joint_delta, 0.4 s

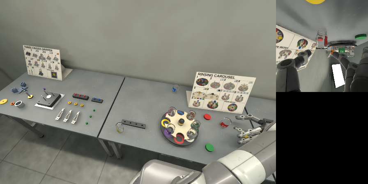R joints 48 77 -19 46 12 133 81, 555 -383 112, 29 82 -50, -94 34 2, 69, tips 0 -47 176, 30 125 157, 0 45 178, -30 125 157. Torso joints 748. Base. Camera 16 176 855, 64 17 -75, 25 -97 0

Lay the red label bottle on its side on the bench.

R480506493536548449511490t500505500i500500500m500495500r500500500 B500500500
